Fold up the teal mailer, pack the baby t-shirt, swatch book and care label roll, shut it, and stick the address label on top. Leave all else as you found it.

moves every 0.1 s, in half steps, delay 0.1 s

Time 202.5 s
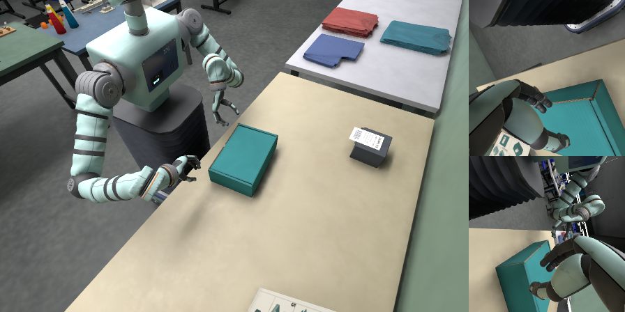C552 R461664356547587513518476595024t513522604i518558605m504560604e376658347 L492665423569559458573443538046t513492605i518434606m503433605e496671499

R489488477506514510500t500493501i500504501m500500501 L504488506t500498500i500501500m500501500e508494493
Li500496500m500498500e502500496
Ri500505501 Lm500499500
hold
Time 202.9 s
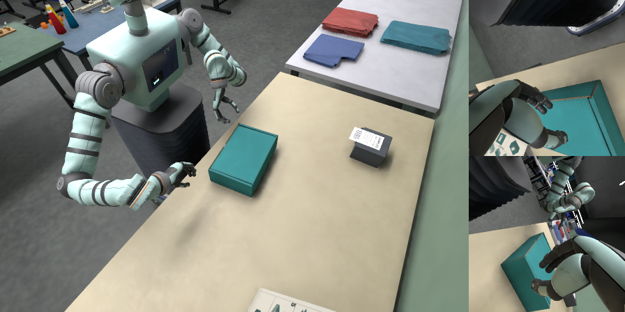C552 R458662350541590514530472591023t513523604i518557605m504559605e373654345 L493663424569562462573443539039t513488605i518436605m503435605e499668497

hold
hold
L499498502 B500500502
B501501509
B503501519
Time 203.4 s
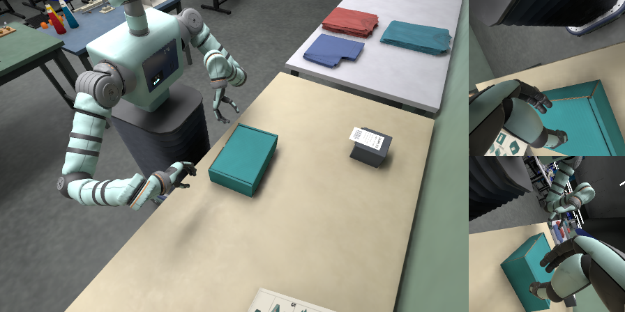C552 R458662351541590514530472591027t513520604i518559605m504559605e373654345 L493663424569562462573443539040t513487605i518434605m503434605e499668497

B504502528
B505503537
B507504546
B508504554
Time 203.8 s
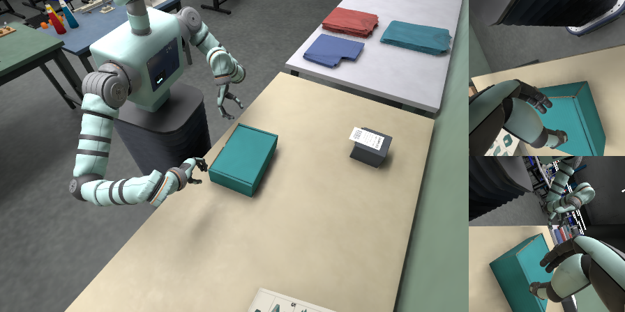C552 R467662354540590517523472593027t513520604i518559605m504559605e385654343 L497663429571562466570443544040t513487605i518434605m503434605e498668505

B508505560
B509506566
B510506571
B511506575
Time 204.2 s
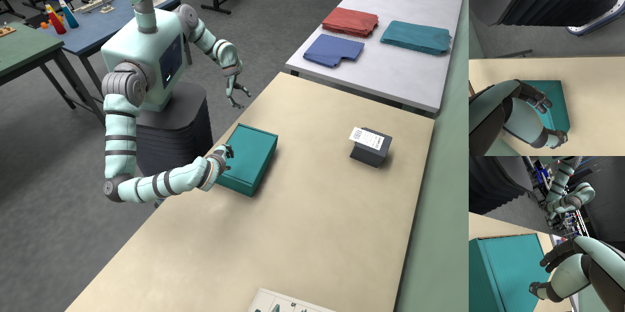C552 R490662367537590524507472596027t513520604i518559605m504559605e412654342 L506663446576562479561443555040t513487605i518434605m503434605e494668522

B511506577
B511506579
B511507579
B510507577
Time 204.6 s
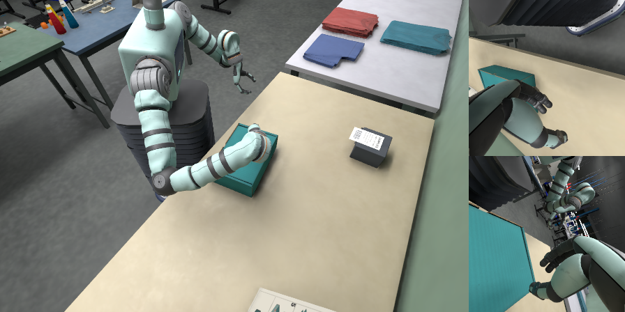C552 R519662393529590532482472594027t513520604i518559605m504559605e447654347 L514663474579562500545443569040t513487605i518434605m503434605e484668541

B510506575
B510506571
B509506566
B508505561
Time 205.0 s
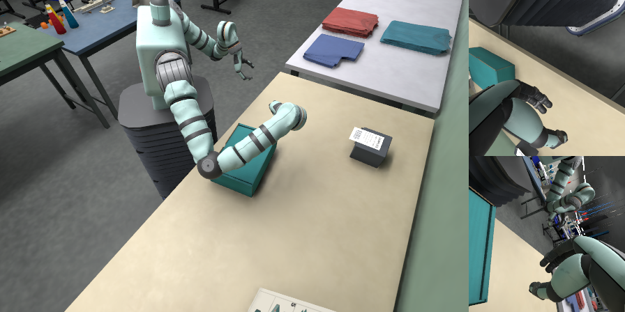C552 R537662419522590538462472588027t513520604i518559605m504559605e479654361 L515663497577562516529443577040t513487605i518434605m503434605e470668558

B508504554
B507503546
B505503538
B504502529
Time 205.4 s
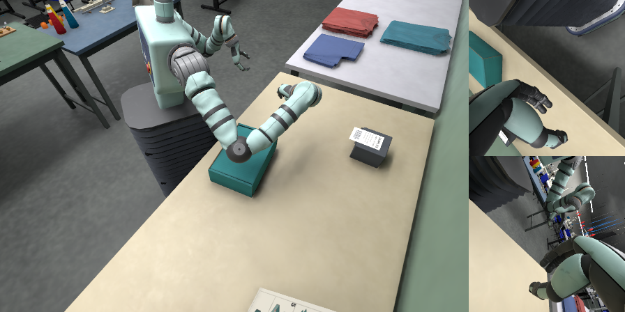C552 R547662444515590541447472580027t513520604i518559605m504559605e500654375 L512663516573562530515443581040t513487605i518434605m503434605e457668568

B503501519
B501501509
hold
hold
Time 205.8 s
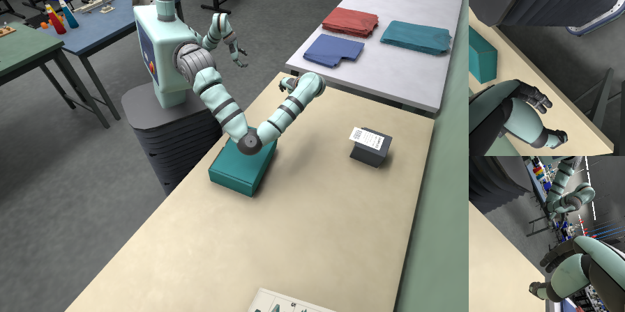C552 R551662455511590542441472576027t513520604i518559605m504559605e507654381 L510663524570562535509443582040t513487605i518434605m503434605e452668571

hold
hold
hold
Re503488493
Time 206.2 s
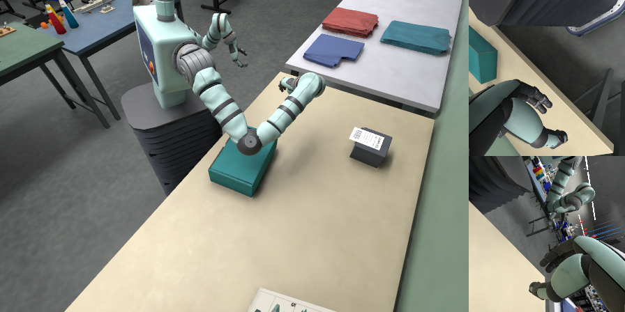C552 R550662455511590542441472576027t513520604i518559605m504559605e507654381 L509663524570562535509443582040t513487605i518434605m503434605e452668571

Re503470479
Re504458473
Re505466480
hold
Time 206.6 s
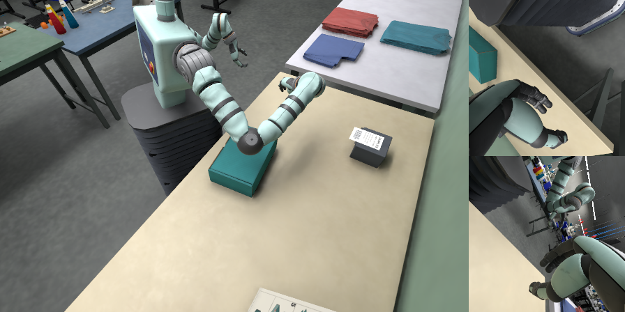C552 R550662455511590542441472576027t513520604i518559605m504559605e507648377 L510663524570562535509443582040t513487605i518434605m503434605e452668571

hold
hold
R523508489506510507500
R551522476510520516500
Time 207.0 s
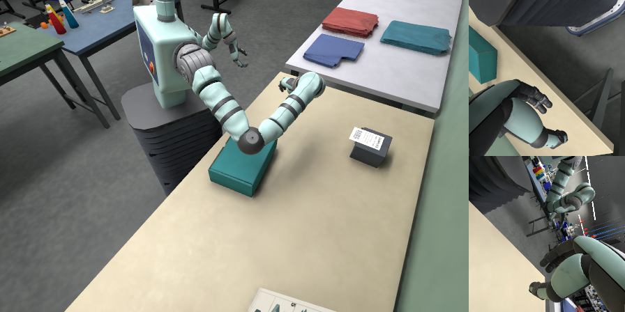C552 R551662455511590542441472576027t513520604i518559605m504559605e508647376 L510663524570562535509443582040t513487605i518434605m503434605e452668571

R572530465515526520500
R585534460516532523500
R589534456518538522500
R589528451520540518500
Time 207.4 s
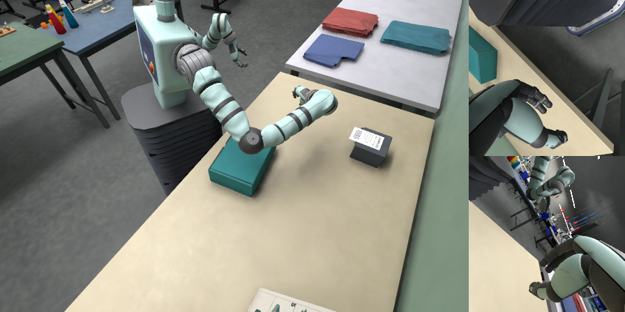C552 R563667449507587549458458580027t513519604i518559605m504559605e509650380 L510663524570562535509443582040t513487605i518434605m503434605e452668571

R585524445519540516500
R584522440520542514500e518520537
R578520433519546511500e514526540
R570518427520548509500e512518532
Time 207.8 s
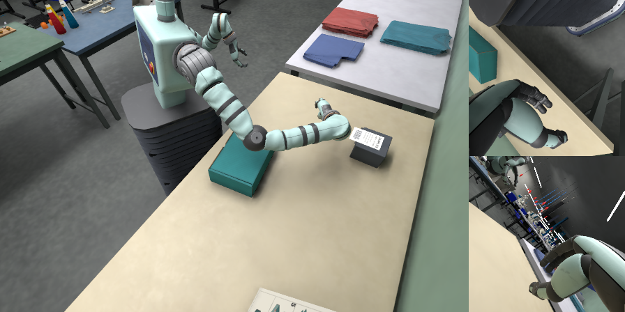C552 R586675436512578561493440579027t513519604i518559605m504559605e513654386 L510663524570562535509443582040t513487605i518434605m503434605e452668571

R557512421520550505500
R544506415519550502500
R531504406518550500500e480520500
R517502402519550498500e469526496
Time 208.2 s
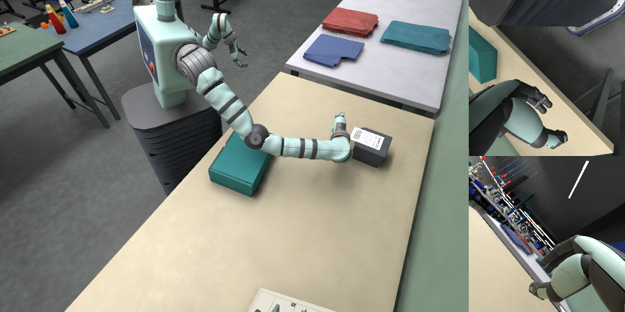C552 R600678418531569565524428566027t513519604i518559605m504559605e513657390 L510663524570562535509443582040t513487605i518434605m503434605e452668571

R503500409517546497500
R493496421511538494500
R493496455506524496500
R496496485
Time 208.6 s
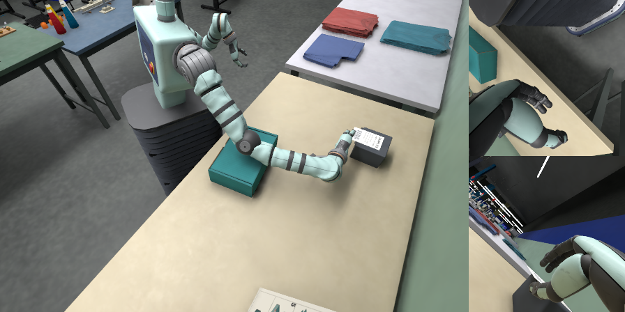C552 R602678399553561559540421545027t513519604i518559605m504559605e505663387 L510663524570562535509443582040t513487605i518434605m503434605e452668571

hold
hold
hold
hold
